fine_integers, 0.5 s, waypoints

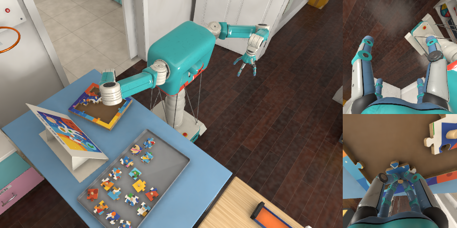R -180 -431 41, -1 0 -100, -65 76 0, 7, tips 0 -8 123, 10 0 124, 0 12 124, -10 0 124. L 368 205 211, 0 0 -100, 0 -100 0, 126, tips 0 73 123, 73 0 123, 0 -73 123, -73 0 123. Base. Camera 696 -984 1277, -34 47 -82, 76 64 5
-18034,-43146,4133,10786,-29406,-26,717,0,-821,12254,953,0,12364,0,1236,12374,-1005,0,12384,36827,20471,21116,-31413,0,27,12610,0,7273,12312,7279,0,12309,0,-7278,12309,-7279,0,12308,0,0,0

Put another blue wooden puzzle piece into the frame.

-17992,-43166,3954,10783,-29396,-29,1494,0,-1286,12285,1444,0,12389,0,1713,12390,-1471,0,12374,36837,20471,21112,-31413,-1,19,12610,0,7273,12311,7279,0,12309,0,-7278,12309,-7280,0,12308,18,-2,0
